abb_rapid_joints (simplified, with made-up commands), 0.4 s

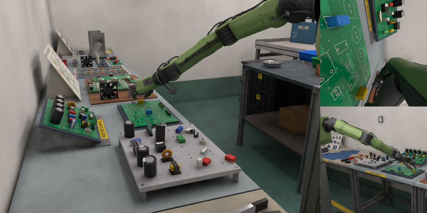R joints -28 71 70 -31 41, 322 -765 13, -17 -73 -66, 97 -24 1, 22, tips 15 21 124, 15 72 125, 7 44 71, -10 40 64. Torso joints 703. Base. Camera 954 384 414, -51 -79 -33, -84 55 -2
MoveAbsJ [-28.1,70.9,70.2,-30.5,40.9], v10, fine, tool0;
g_MoveTo 21.8;
Set_thumb [15.2,21.2,123.9];
Set_index [14.9,72.2,125.5];
Set_middle [6.6,43.8,71.0];
Set_ring [-9.8,40.3,64.0];
Set_torso [703.4];
Set_base [0.0,0.0,0.0];

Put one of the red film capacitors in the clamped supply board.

MoveAbsJ [-29.7,72.4,71.2,-31.0,43.0], v20, fine, tool0;
g_MoveTo 22.1;
Set_thumb [15.4,21.5,124.0];
Set_index [14.9,72.5,125.5];
Set_middle [6.6,43.7,73.9];
Set_ring [-9.9,40.4,66.2];
